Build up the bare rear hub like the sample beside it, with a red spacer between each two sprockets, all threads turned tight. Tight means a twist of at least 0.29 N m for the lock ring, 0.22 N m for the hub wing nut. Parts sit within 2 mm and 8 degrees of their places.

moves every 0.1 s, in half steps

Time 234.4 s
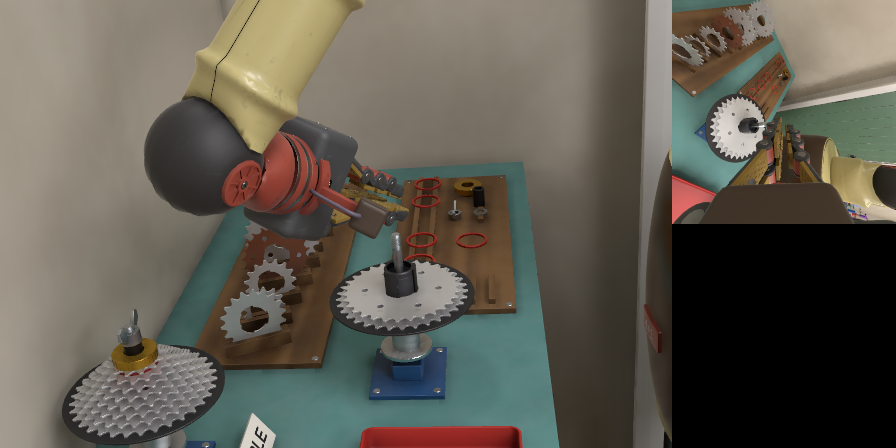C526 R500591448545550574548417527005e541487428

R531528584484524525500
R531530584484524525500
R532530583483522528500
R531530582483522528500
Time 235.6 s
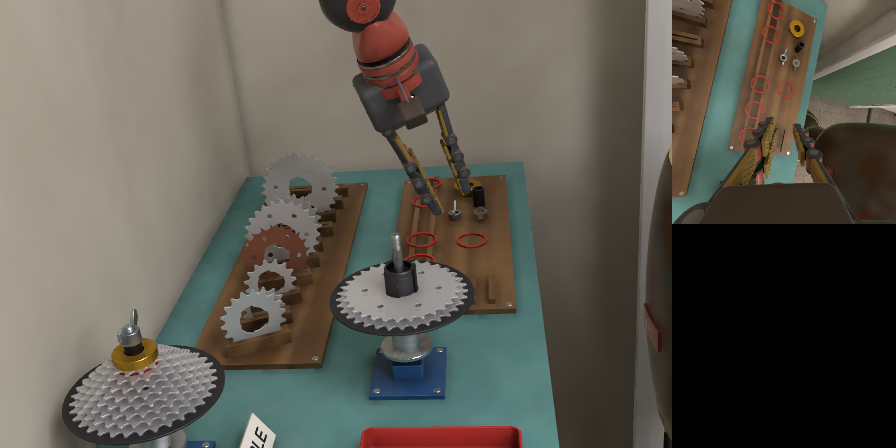C526 R520615505527594521595471508033e565470471

R534534582485522526500
R534536579485522526500
R532538576486522525500
R528550561486520525500
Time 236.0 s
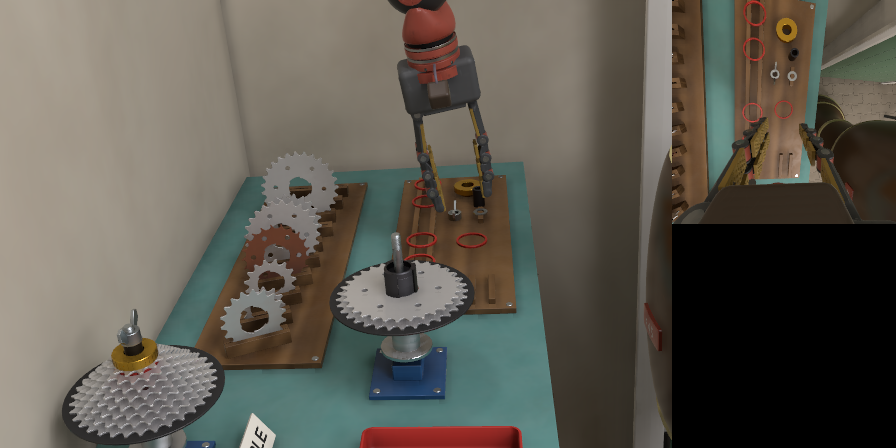C526 R527624522511599506599490494049e572470483

R521560542488520524500
R512556523492514516500
R503542508497508510500
R503522498
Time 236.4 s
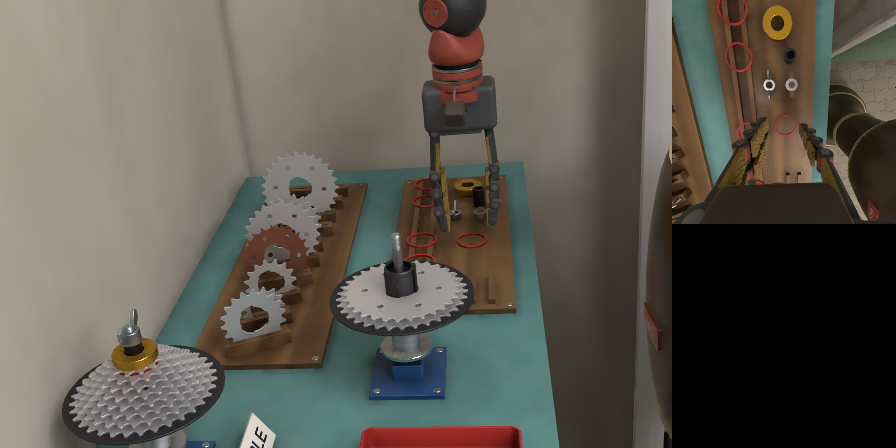C526 R529635527501600499599499485049e571476493

hold
hold
Re505512496
R500498497
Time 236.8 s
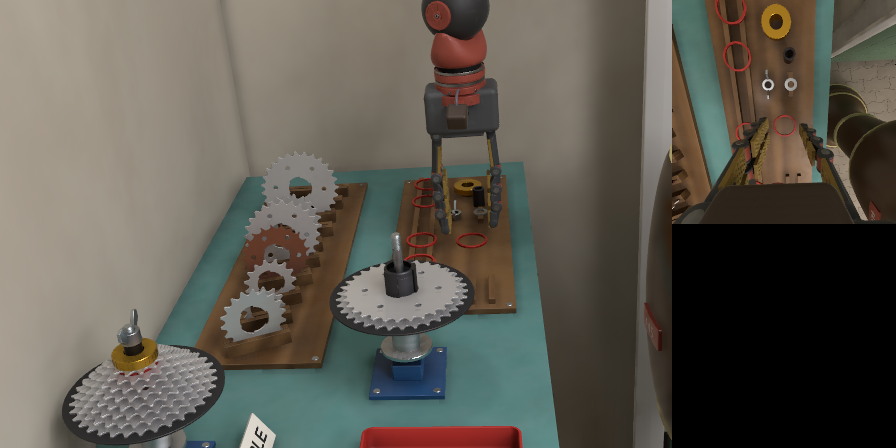C526 R529635527500600500599500485049e571477493

hold
hold
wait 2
R502496496
hold
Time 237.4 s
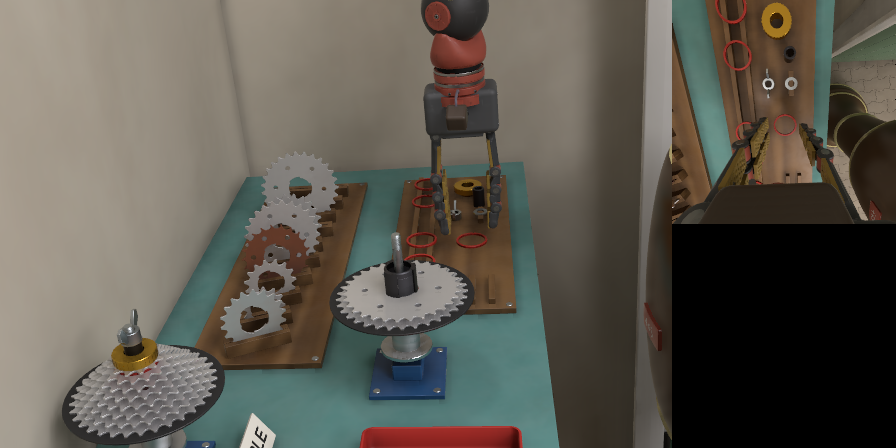C526 R529635527500600500599500485049e571477493

hold
hold
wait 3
R503510498
R505522496
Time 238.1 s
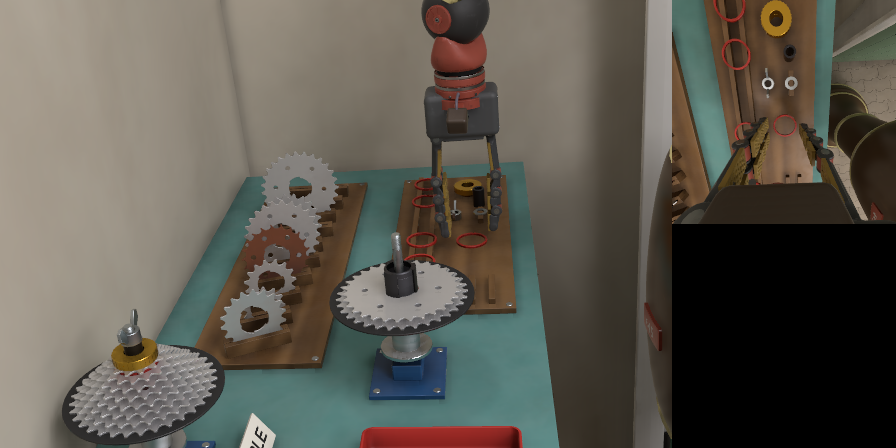C526 R529636527500600500599500485049e571478493

R505522496
R503512498e496514505
R503508498
R505504496
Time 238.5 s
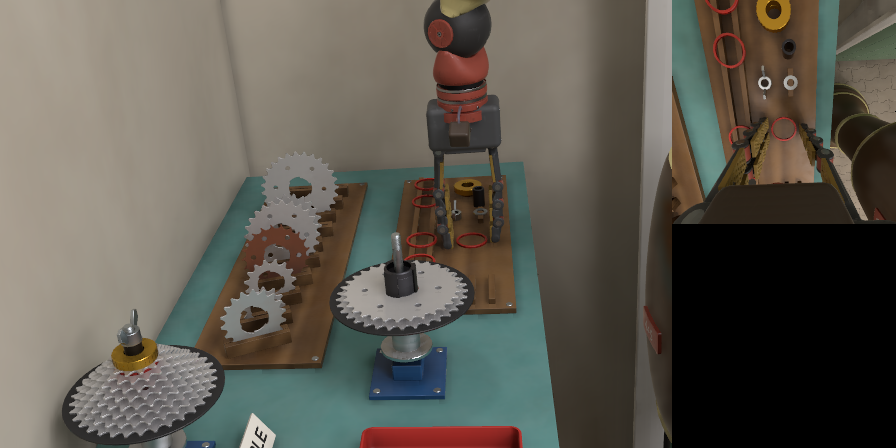C526 R530641526500600500599500485049e570481494

R512500496500500500500
R524500495499500498500
R530498493
R531500492
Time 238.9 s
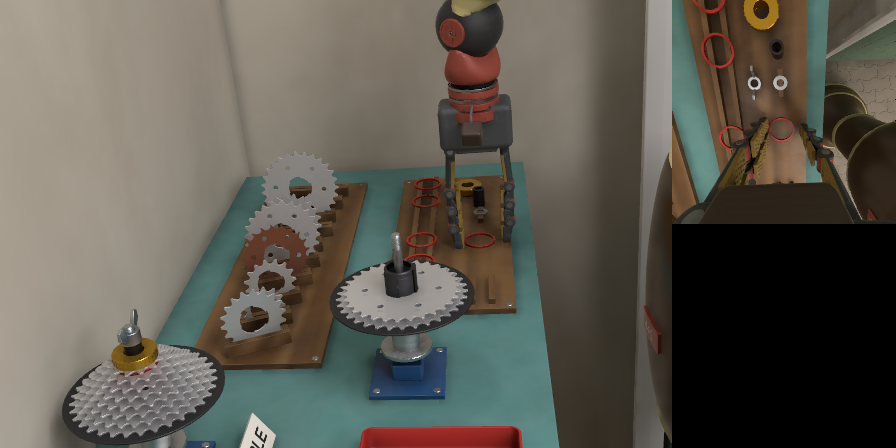C526 R534641526500600500599500485049e571480494

R530500493
R528500494500500500500
R519502496499500506500
R510502497501500512500
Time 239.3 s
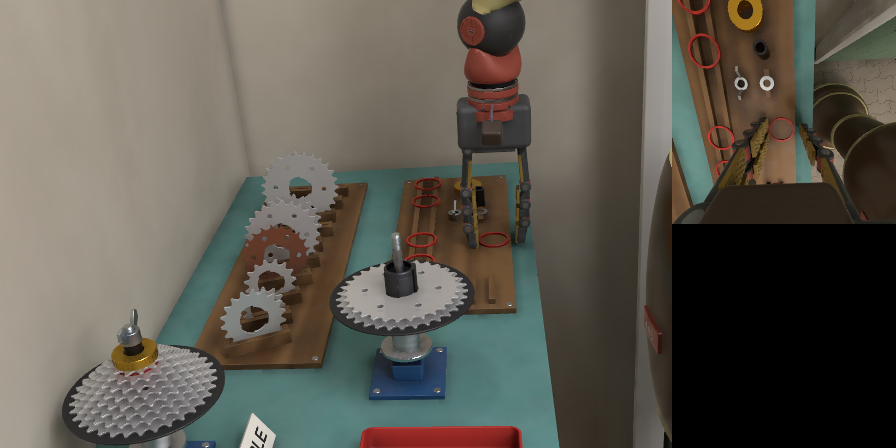C526 R538641525498600500599502485049e575479494

R508504497502500513500
R506502498501500512500
R503502498500500507500
R502500499
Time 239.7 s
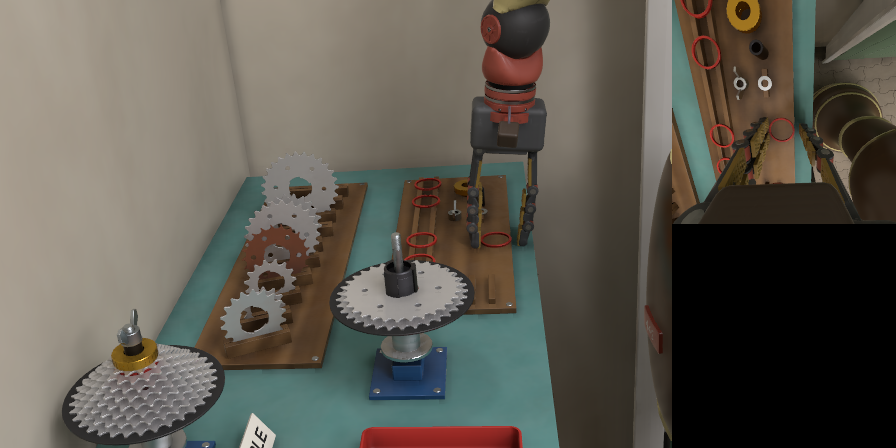C526 R539642525489599501598511485049e579479492

hold
R502500499499502498487
R502500499
R502500499500500500500
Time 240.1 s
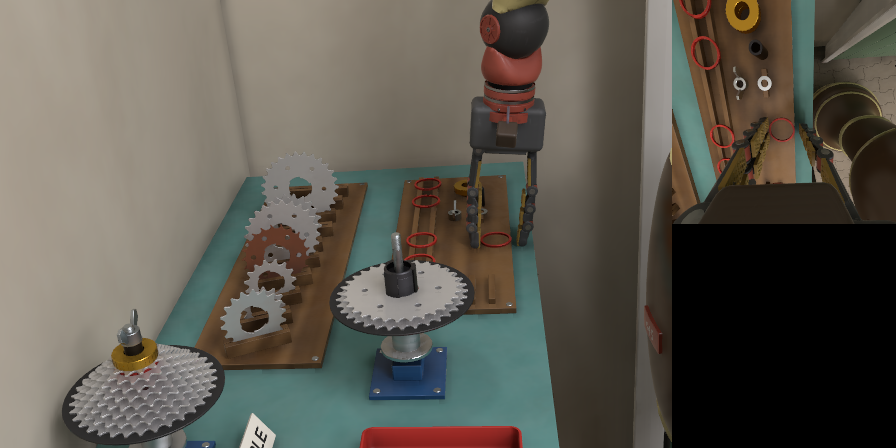C526 R539642525489599501598511485047e579479493

hold
hold
hold
hold
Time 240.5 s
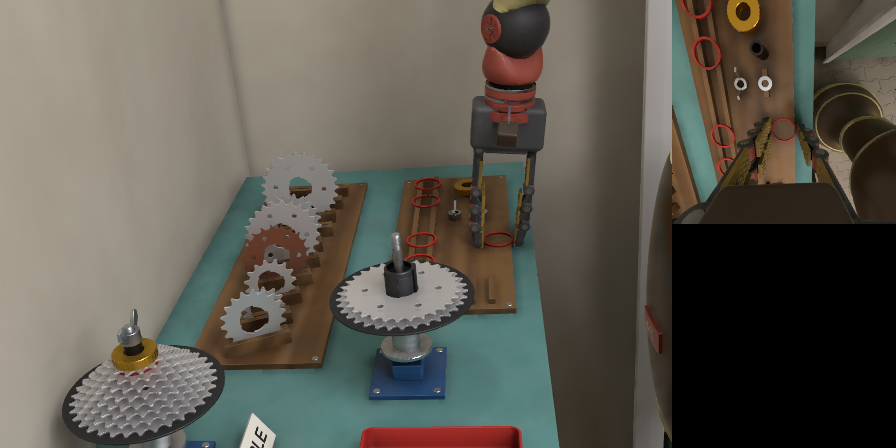C526 R539642525489599502598511485040e579479492

R502500499499500498494
hold
R502496499
R502490499
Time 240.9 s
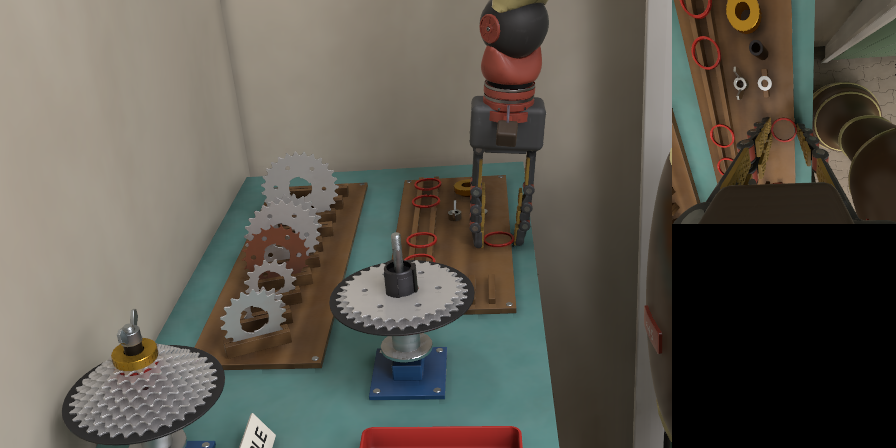C526 R539642525489599501598511485040e579479492

R502476499500496500500
R499462496500492500500
R491454482499482498500
R482452466496472495500
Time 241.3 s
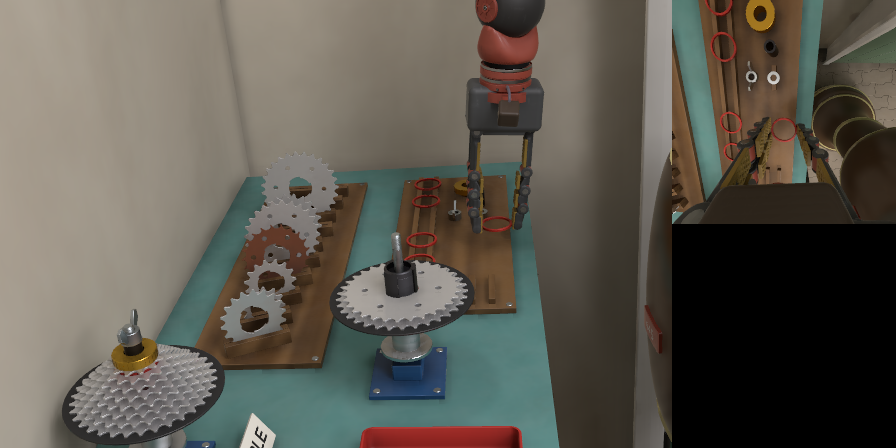C526 R538634522491600500599509495040e581474489

R474456452495468496500
R469460446495464496500
R470462443493464498500
R470462443492464496500
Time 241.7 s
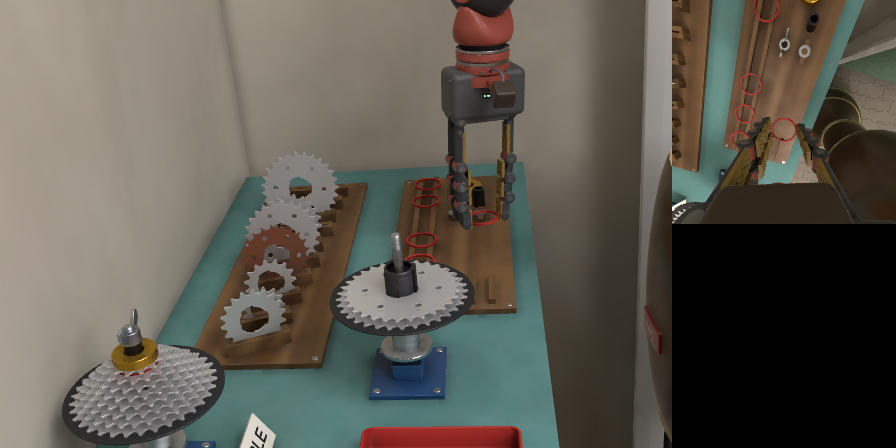C526 R531625511495600494598506521040e582470482

R469462441492464496500
R467462442493464498500
R469462441493464498500
R469462441493464498500
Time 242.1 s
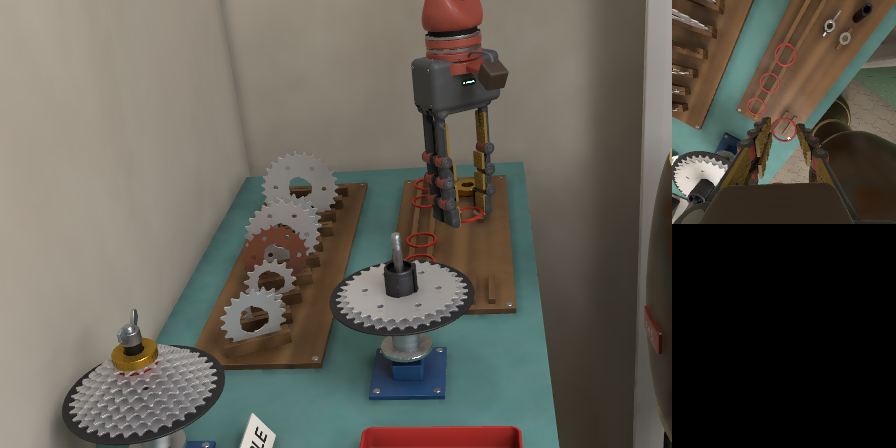C526 R525618500499600490590505543040e581466476

R469462441495464496500
R467462442492464496500
R467462442492464496500
R468462444493464498500
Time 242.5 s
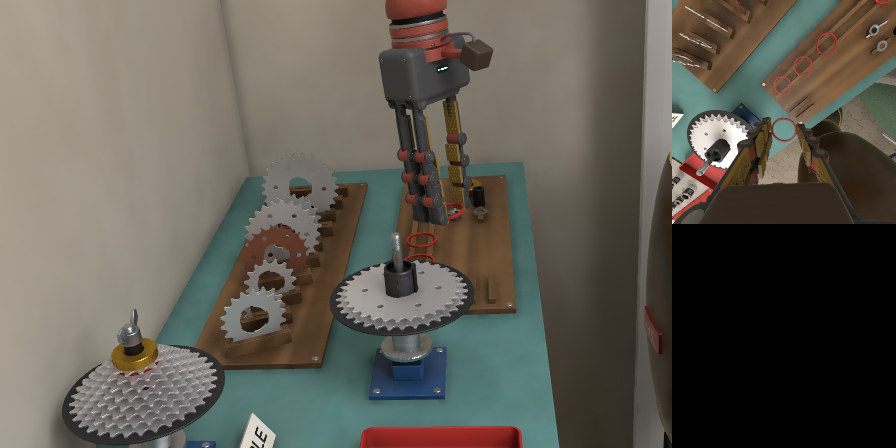C526 R517610485506599487573504568040e579464471

R470462443493464498500
R469462441492464496500
R469462441494464495500
R467462442495464496500
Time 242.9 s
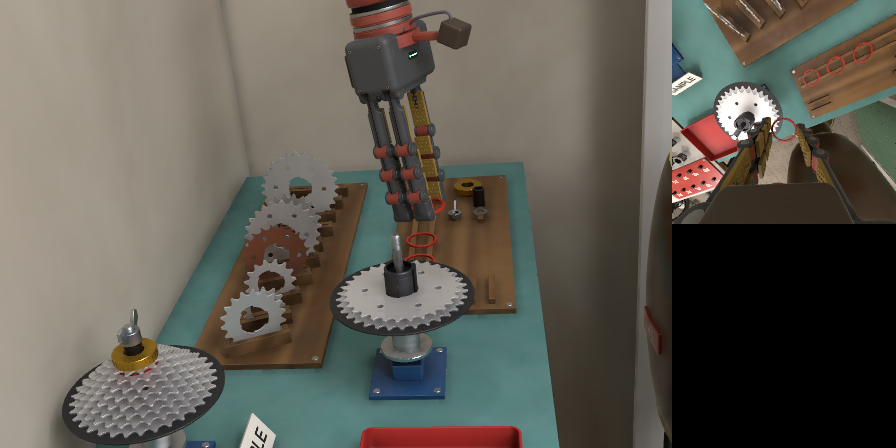C526 R510602472513598487552505586040e576463467

R469462441493464498500
R469466441492464496500
R467478442492464496500
R469496446493466498500
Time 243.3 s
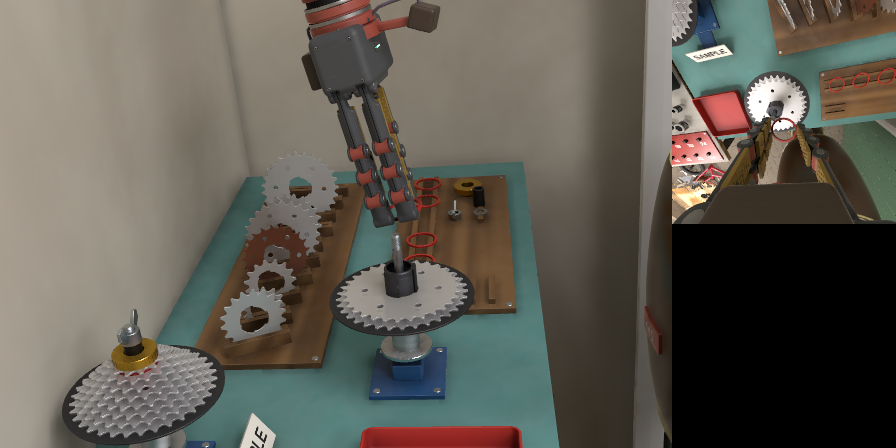C526 R502597459520597487527507596040e571463463

R480524463496476498500
R492544483497486500500
R500548497
R504536502498498501500
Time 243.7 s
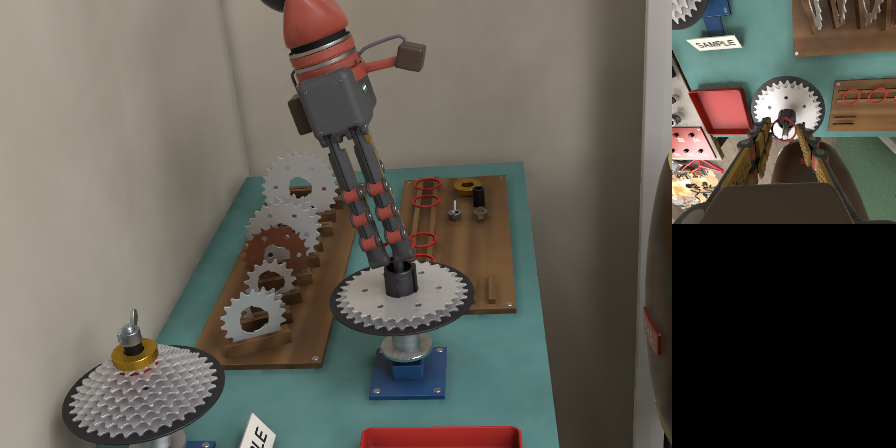C526 R500606455523597488517509598040e563468461

R504518502
hold
hold
R501498502
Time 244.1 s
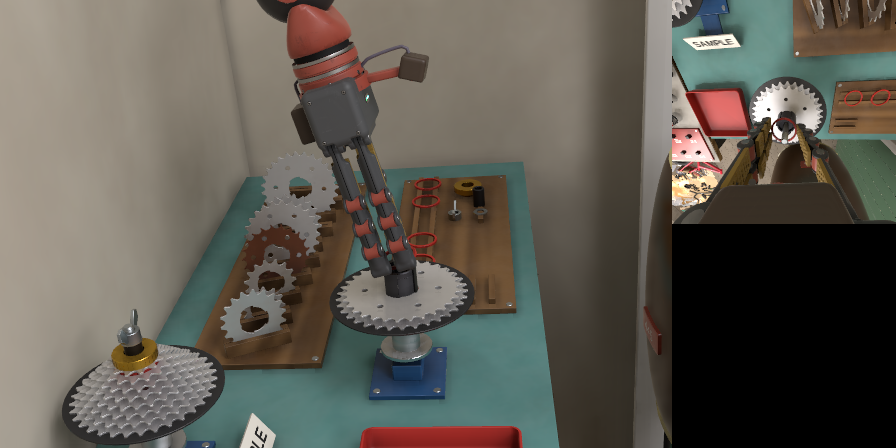C526 R501607455522597488517509598040e562469461

hold
hold
hold
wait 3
R504498505
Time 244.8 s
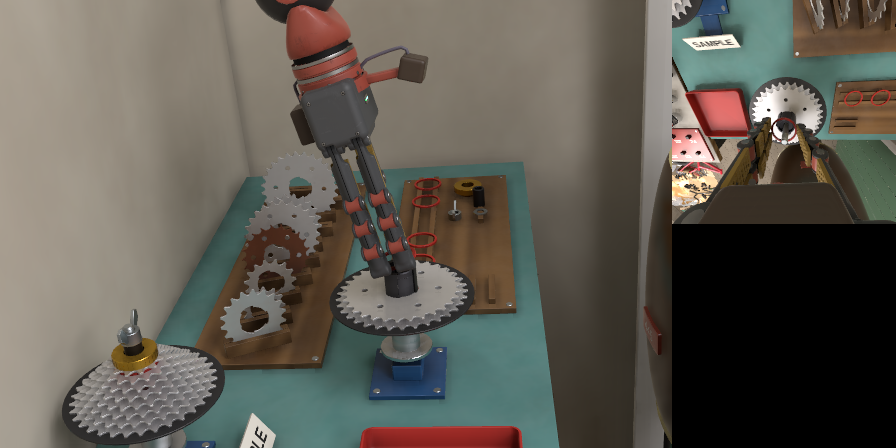C526 R500607455522597488517509598040e562469461

hold
hold
hold
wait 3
R501500504497502500500
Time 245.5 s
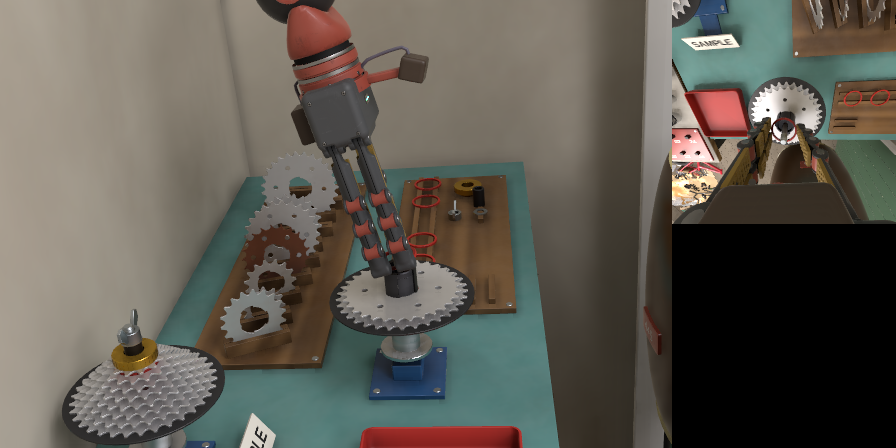C526 R501608456522597488517509598040e562469461

R501504504
R501504504
R502502503498500501500
R506502501499500506500
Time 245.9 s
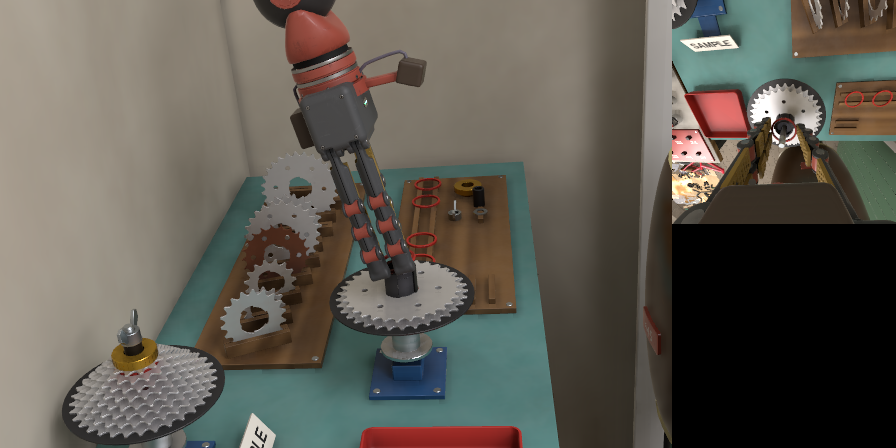C526 R500609456523596486518510598040e561470462

R510500500502500509500
R510500500504500515500
R507500500503500520500
R508502501504500525500
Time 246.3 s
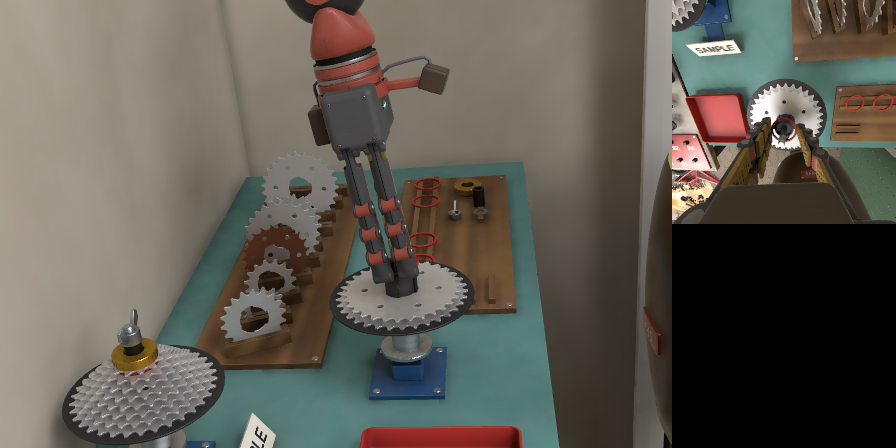C526 R501610456511599488517510598040e568467461

R507506502505500526500
R504514502503500518500
R504520502
R502520503
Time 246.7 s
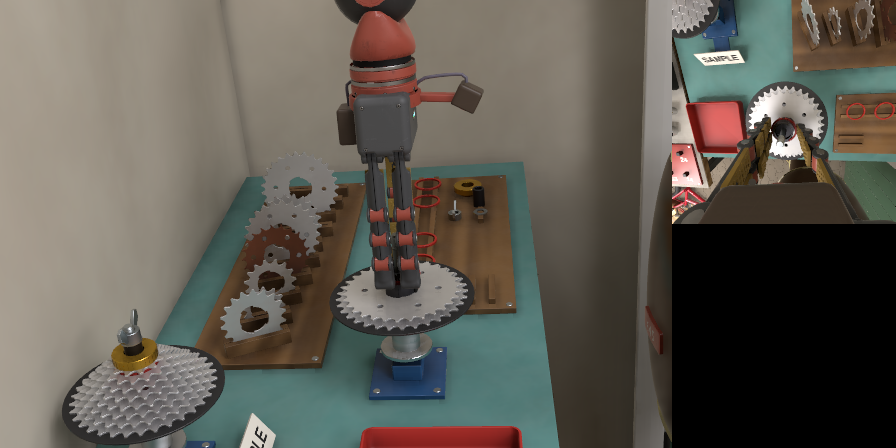C526 R502613456498599490516510598040e573466461

R502512503
hold
hold
hold
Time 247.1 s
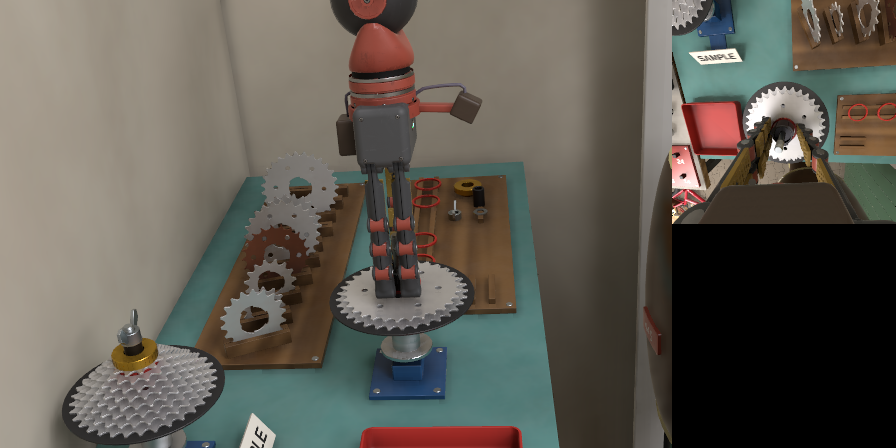C526 R502615456498599490516510598040e572467461

hold
hold
R503498500500500500510
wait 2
R502496503
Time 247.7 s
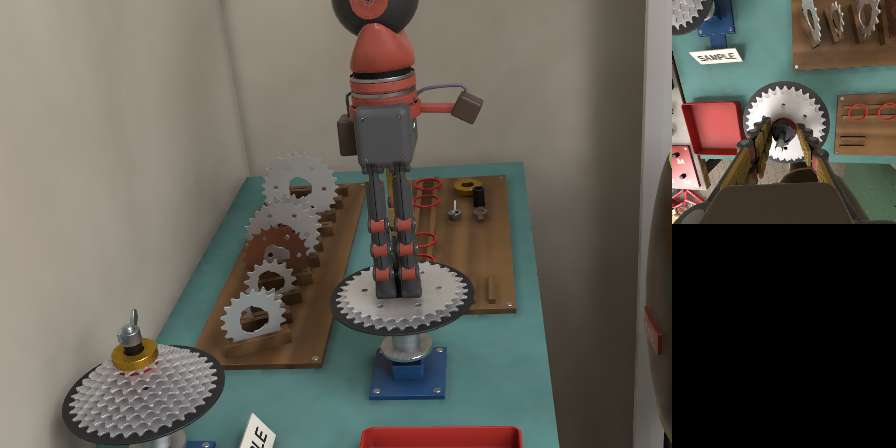C526 R502615456498599490516510598041e572467460

hold
hold
R501486502
R501468502
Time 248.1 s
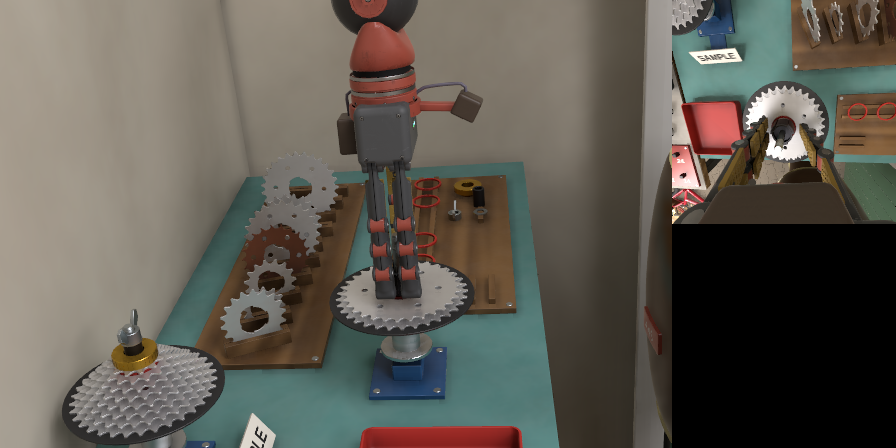C526 R502614456499599490516510598050e572467461

R501442504500498500500
R502416509
R493408530502498499500
R484422559502498499500
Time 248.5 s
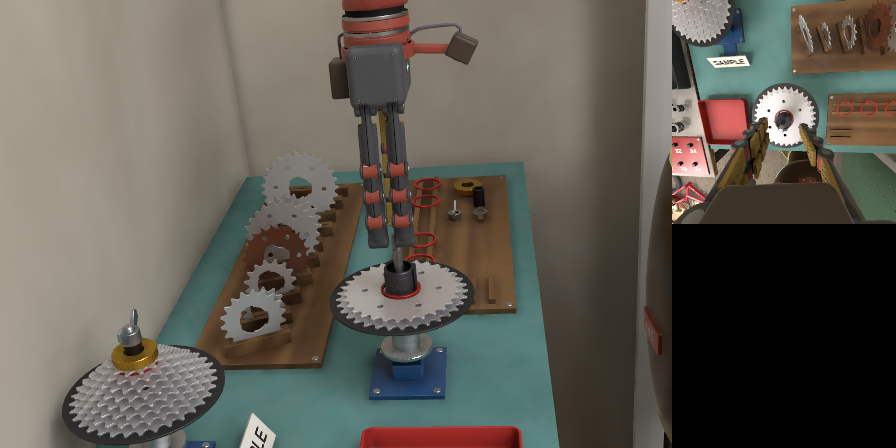C526 R501598459498600491514510598050e581461461

R476452585502496499464
R471482602
R470504607504498499500
R471512609504498499500
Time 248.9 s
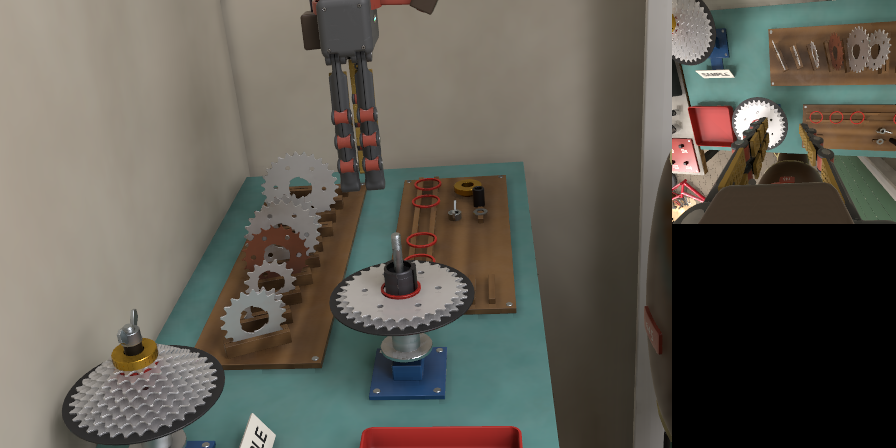C526 R496593476499600491512509599050e577461467

R473512608506496501500
R475512606
R475512606504498502500
R471514609504498502500
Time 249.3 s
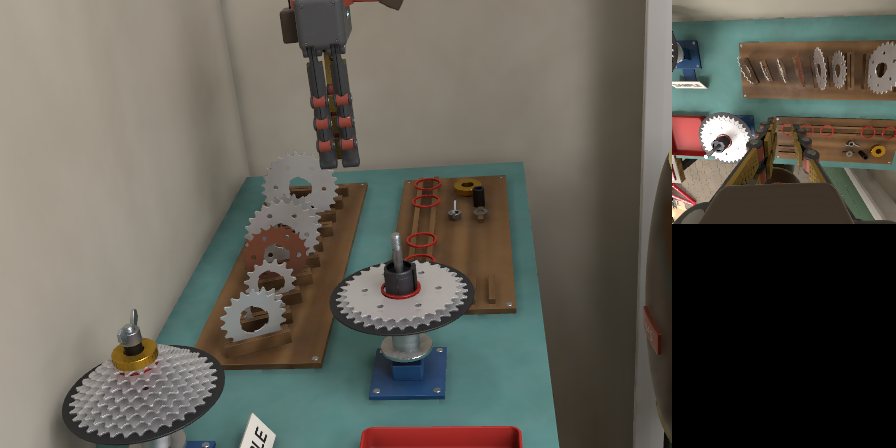C526 R489596502499600493510507599019e568465476

R470514607504498499500
R472514606504496499500
R472512606
R472512606504498502500
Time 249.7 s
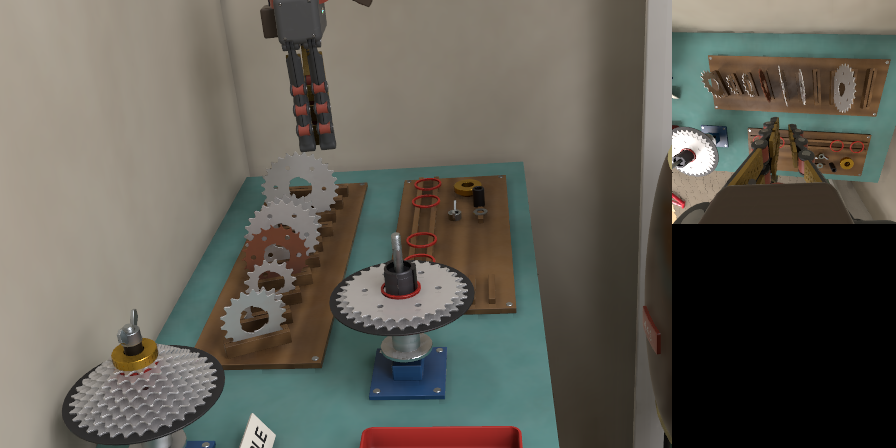C526 R483599522500600494508506600014e559472488

R472512606506498501500
R472514606506498501500
R473516600506496501500
R475522594
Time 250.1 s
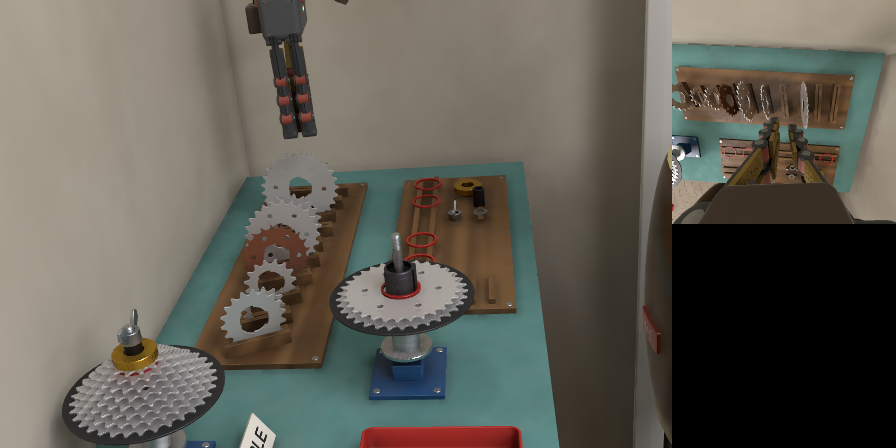C526 R475603548501600496505504600014e551482500

R481528569504498502500
R492534533
R500528507
hold
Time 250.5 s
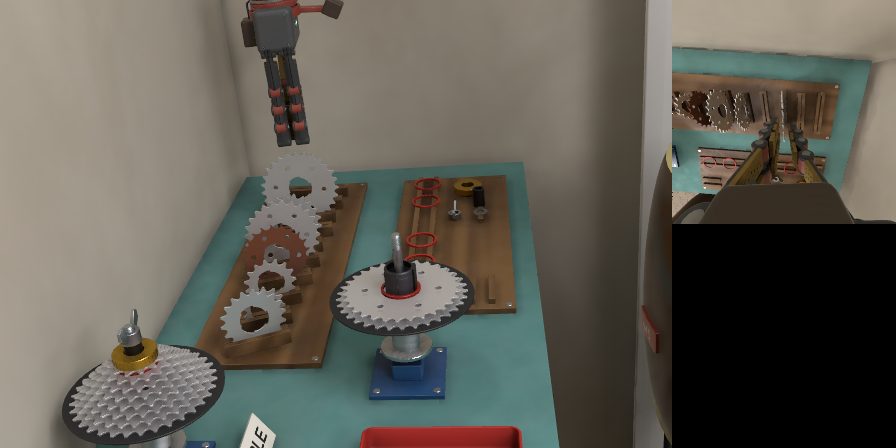C526 R472609558500600497505503600014e547489506

R503500498
hold
hold
hold
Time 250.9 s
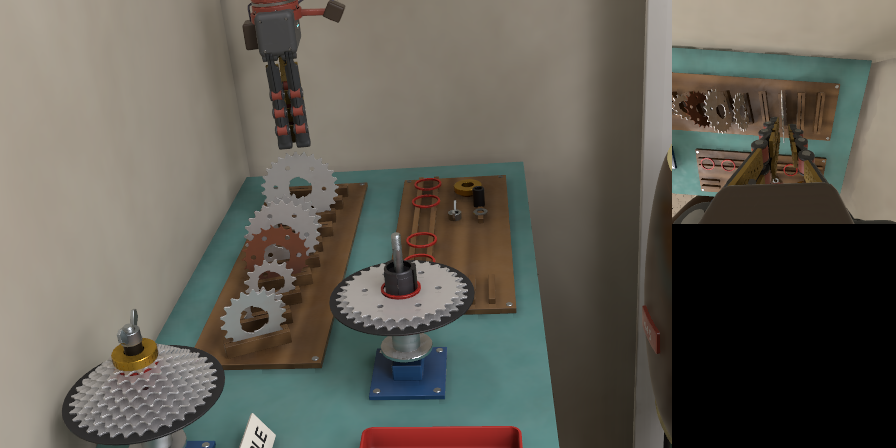C526 R472610558500600498505502600014e547489506

R500496497
R501496494
R501496494
hold
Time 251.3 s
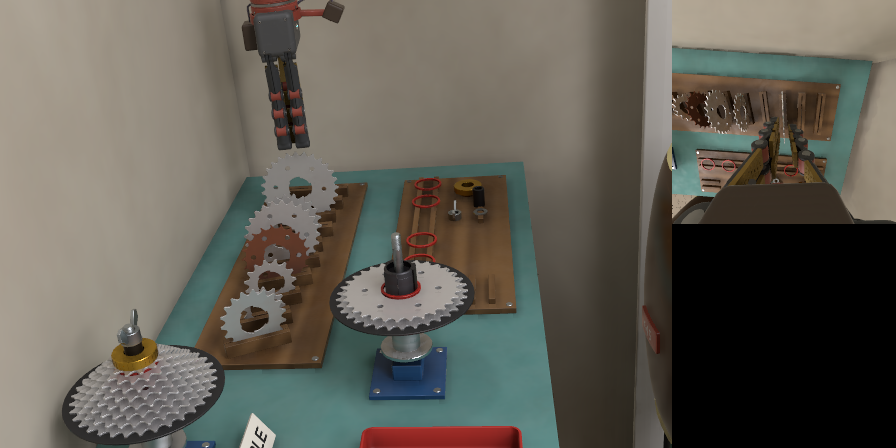C526 R472611557500600498505502600014e547489506

Re500516500
hold
hold
hold
hold
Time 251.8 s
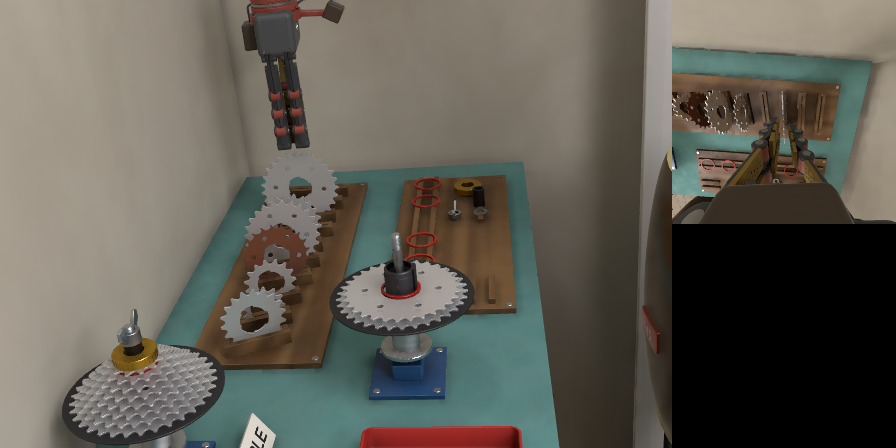C526 R472611557500600498505502600014e547489506

hold
R500508497
R500520497
R502526496
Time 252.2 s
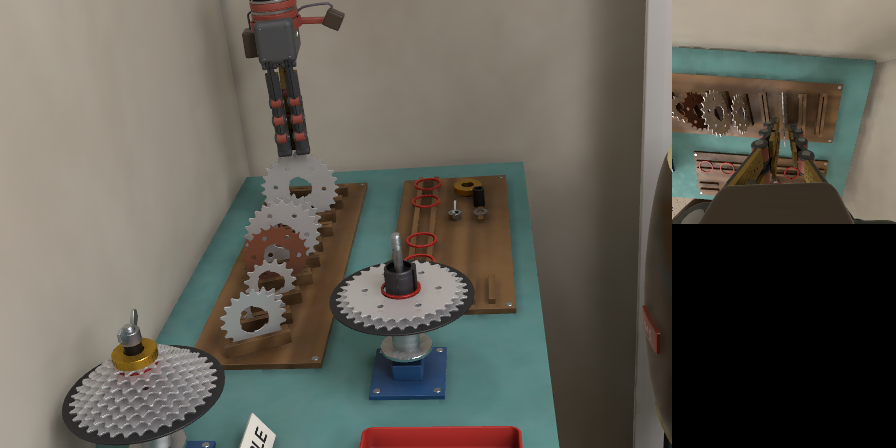C526 R472614557500600498505502600014e546491506

R500522497498498501500
R502512496
R503500498500500500500
hold
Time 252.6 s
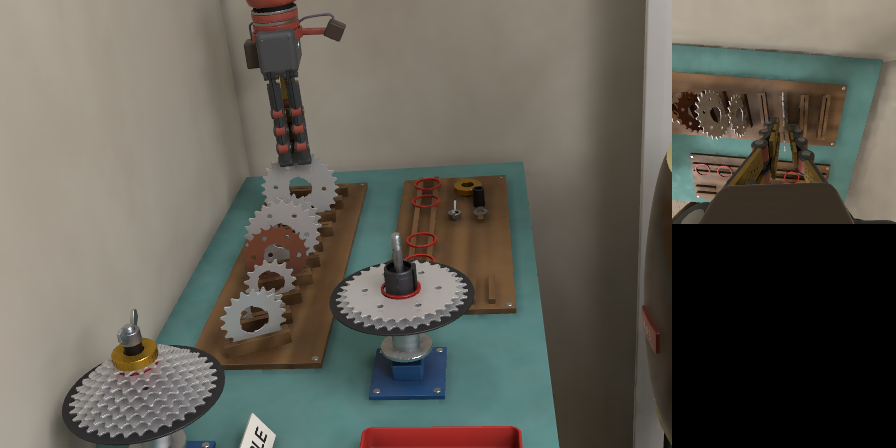C526 R472617557500600497504503600014e546492507

R500494497500500500486
hold
hold
hold
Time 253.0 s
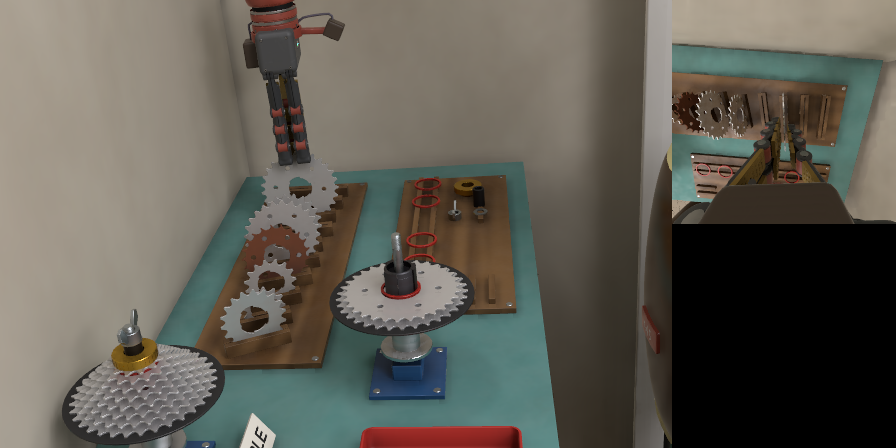C526 R472617557500600497504503600006e545493507

hold
hold
hold
hold
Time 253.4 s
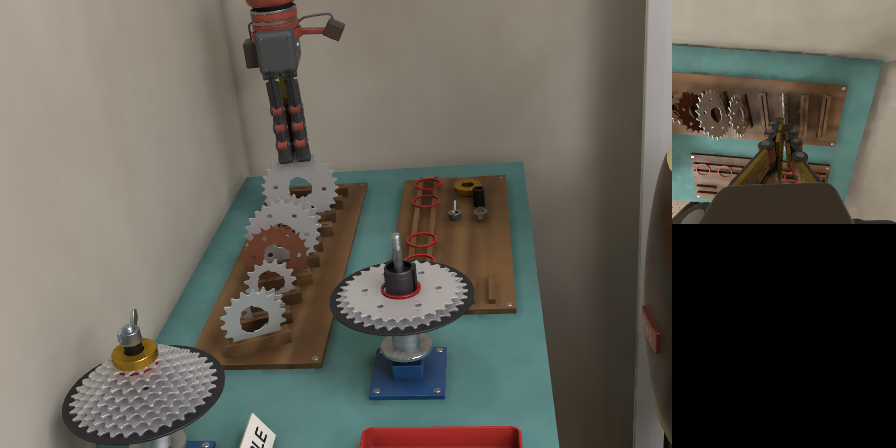C526 R472617557500600497504503600001e545493507

R503492498
R502478499
R502458499503500500500
R503436490509502498500
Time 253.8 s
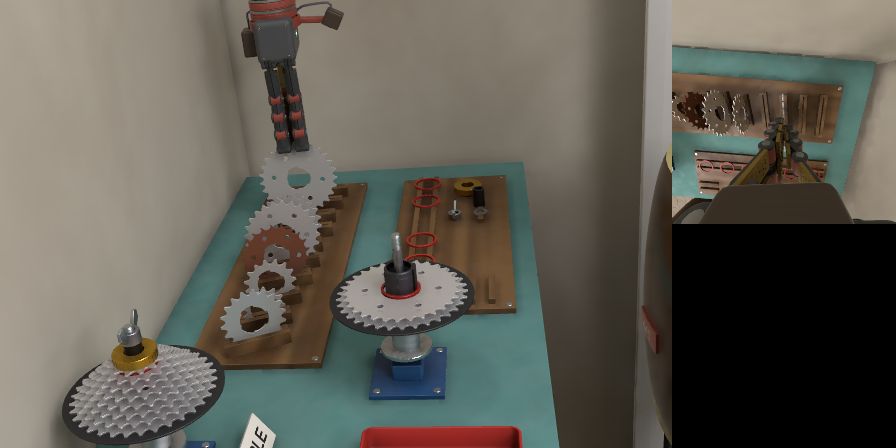C526 R472611557500600498504502600001e547490506

R505424476518502497500
R509430448525504496500
R517444422531504494500
R521464407532504493500
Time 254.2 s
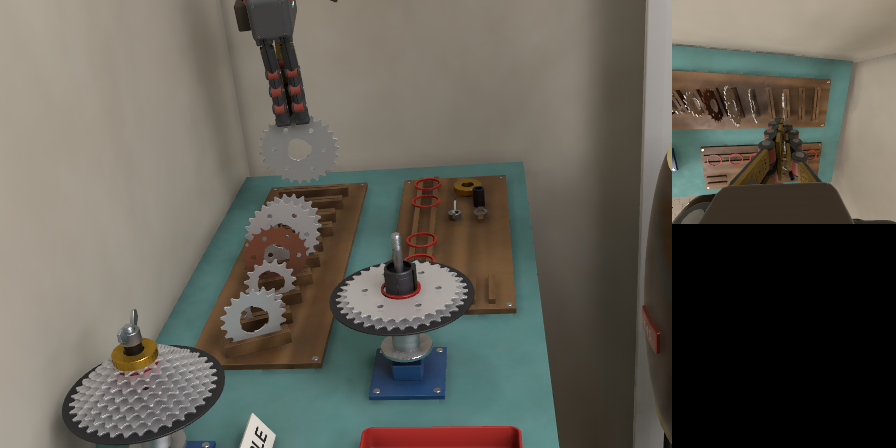C526 R474598545503598518507481598001e553478492

R521478402532504493500
R522490399531504492500
R522490399531504492500
R525490399532506493500
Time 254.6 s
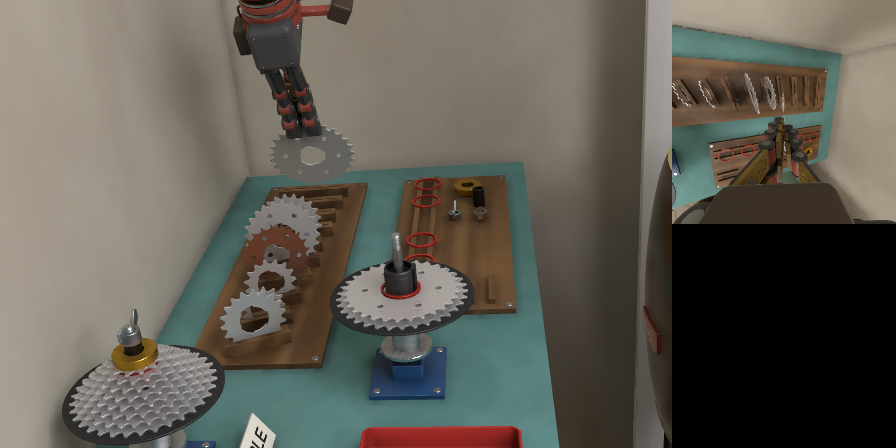C526 R478596526508592539508460592001e556473475

R523492400531506494500
R523494400531504494500
R523494403531504494500
R522494406532504493500
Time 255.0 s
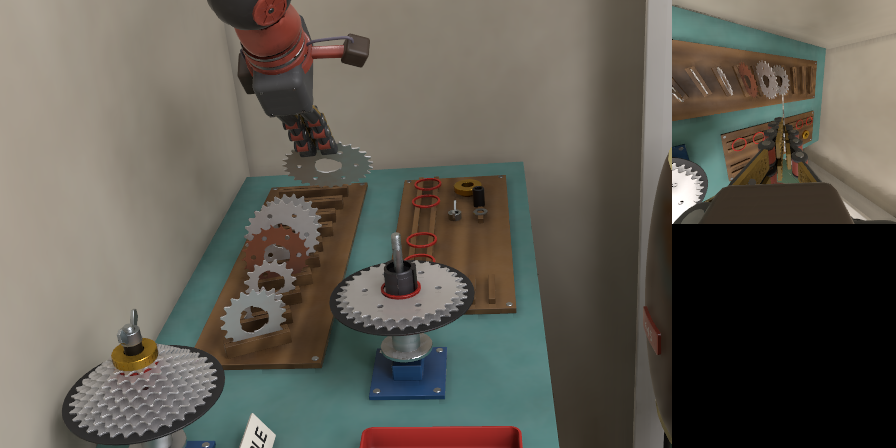C526 R483595501513577562509437577001e556474460

R524496405532506493500
R522498406531506494500
R522498409531506494500
R523500410532506493500
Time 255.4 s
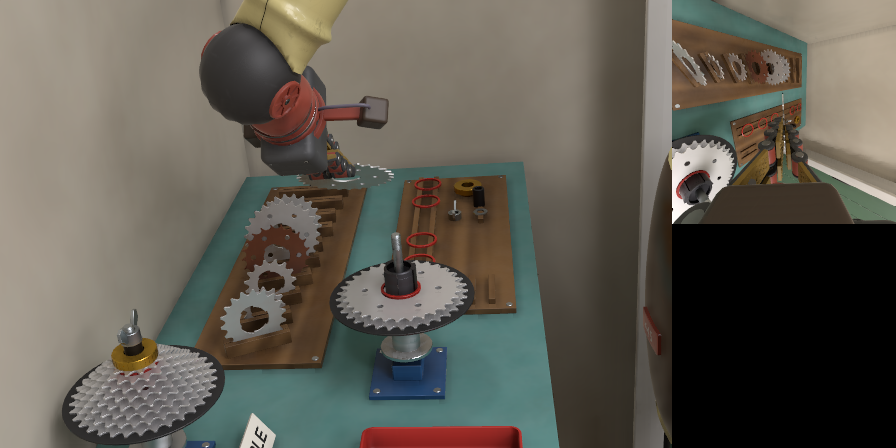C526 R487595483518562577509421561001e551480446

R524500412532504493500
R524500412532504493500
R524500412531506494500
R524502415531506494500
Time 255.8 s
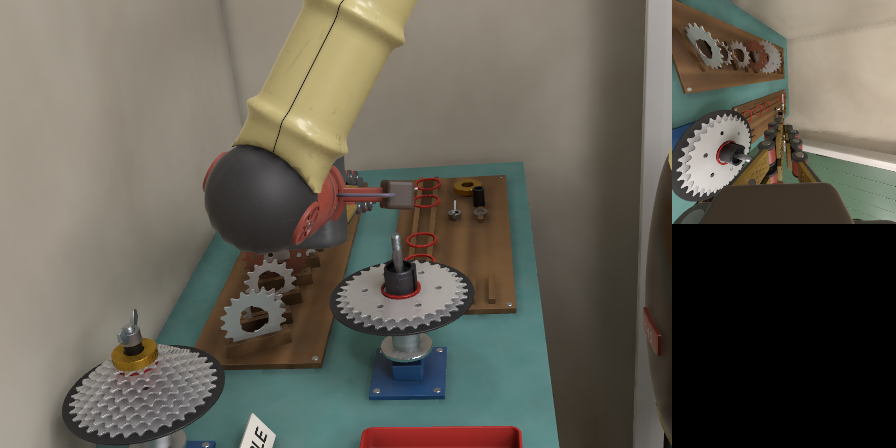C526 R493595460523537590507407537001e544491430

R525504416532506493500
R525516419532506493500
R522530426531504494500
R517548450524504495500
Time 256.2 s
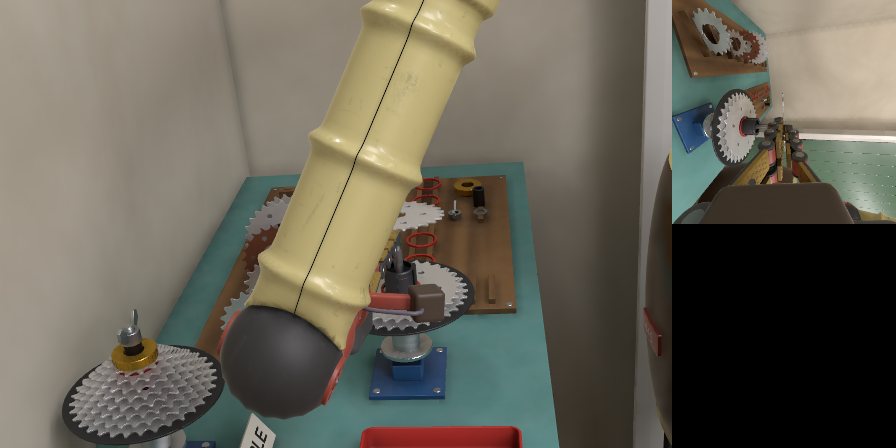C526 R497600442526514595504401514001e538508414

R512560476515504496500
R505556496
R504544505
R504522505
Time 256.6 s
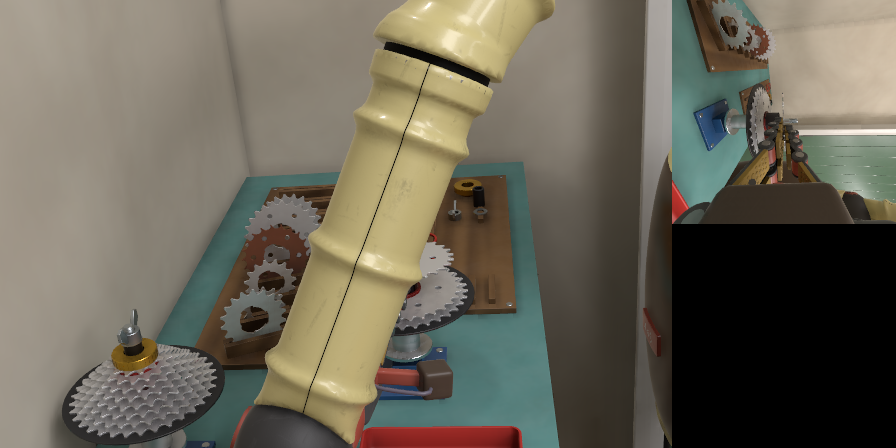C526 R498611440528510595504400509001e534521409

hold
hold
hold
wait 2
R502496503
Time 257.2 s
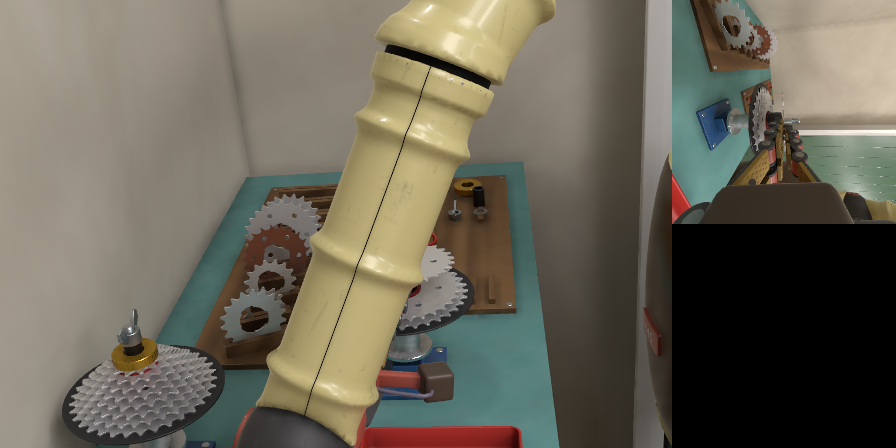C526 R498611440528510595504401510001e534522409

R504496505
hold
hold
R502498503
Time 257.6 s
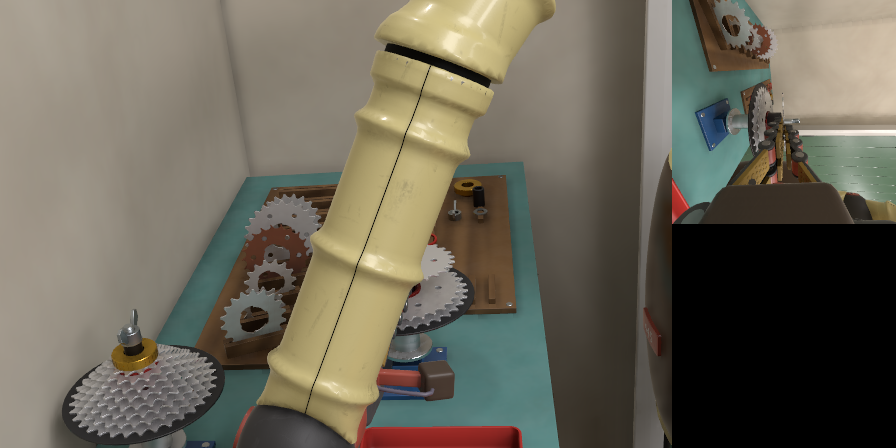C526 R498611441528510595504401510001e534521409

hold
hold
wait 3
Re509518506
R501494502496500501500
